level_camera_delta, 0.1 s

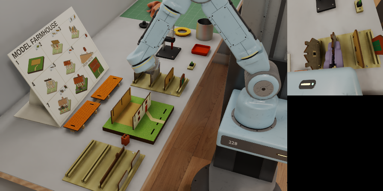R 49 761 1270, 31 57 76, 92 0 -38, 3. Base. Camera 838, 0 58 81, 100 0 0

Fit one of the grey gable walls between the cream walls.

R497477494500494500497 B500500500
